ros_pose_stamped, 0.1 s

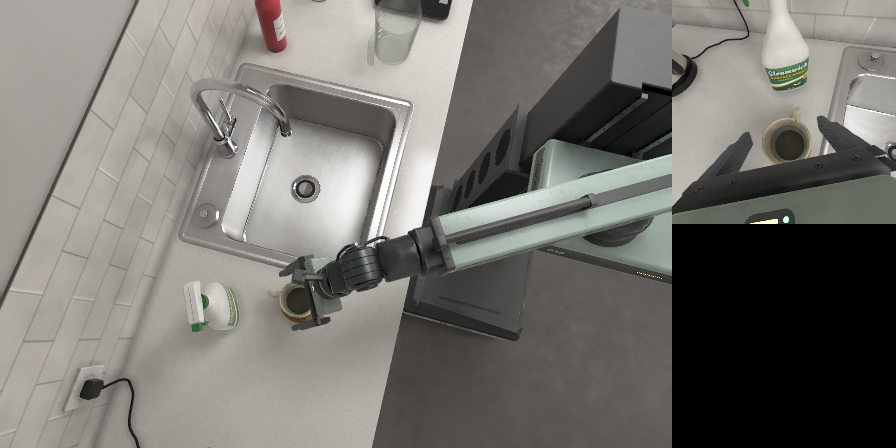R 391 -585 1023, 29 -50 -82, -86 -50 0, 110. Camera 431 -469 1979, -23 -7 -97, -26 97 -1
pose: {position: {x: 0.3914, y: -0.5852, z: 1.0233}, orientation: {x: 0.826, y: -0.476, z: 0.262, w: 0.150}}
gripper: {position: 0.1100}

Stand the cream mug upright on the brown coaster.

pose: {position: {x: 0.3925, y: -0.5852, z: 1.0483}, orientation: {x: 0.829, y: -0.477, z: 0.253, w: 0.146}}
